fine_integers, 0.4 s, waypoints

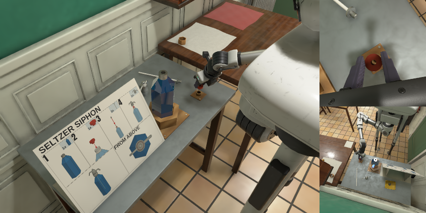R 632 -223 837, 46 -11 -88, -21 -98 1, 31. Base. Camera 72 531 1632, 52 -46 -72, -67 -74 -1
63180,-22307,83734,29755,-3160,7442,3058,0,0,0

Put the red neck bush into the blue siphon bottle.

59230,-15032,95402,30661,1053,7291,47,-5,-20,1
